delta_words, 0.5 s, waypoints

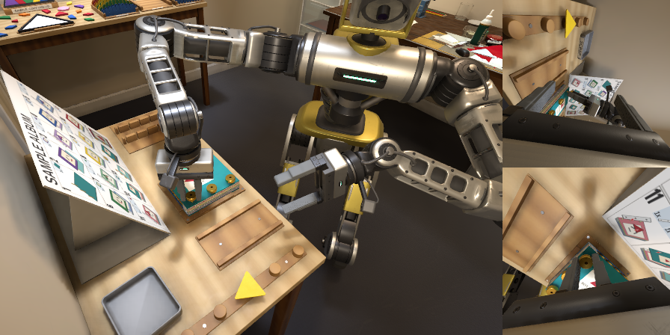R -119 519 435, 0 100 0, -100 0 -8, 23. L 84 443 376, -91 29 -29, -24 -95 -19, 110. Base. Camera 582, 3 70 71, 100 -4 0

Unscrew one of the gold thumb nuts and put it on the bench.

R up 6 tipaway 0 close 23 L right 0 B500500500
